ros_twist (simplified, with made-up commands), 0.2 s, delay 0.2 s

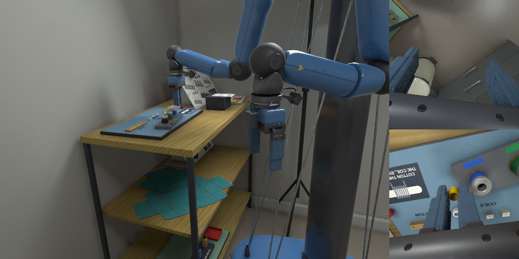R 370 -482 950, 0 0 -100, 59 81 0, 16. L 288 215 939, 0 0 -100, 0 100 0, 94. Base. Camera 578 749 1200, -21 -93 -30, -97 24 -5

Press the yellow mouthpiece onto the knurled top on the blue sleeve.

right_twist: {linear: {x: 0.025, y: 0.028, z: -0.004}, angular: {x: 0.00, y: 0.00, z: 0.00}}
right_gripper: {position: 0.000}
left_twist: {linear: {x: 0.000, y: 0.000, z: 0.000}, angular: {x: 0.00, y: 0.00, z: 0.00}}
left_gripper: {position: 0.094}
cmd_vel: {linear: {x: 0.000, y: 0.000}, angular: {z: 0.00}}
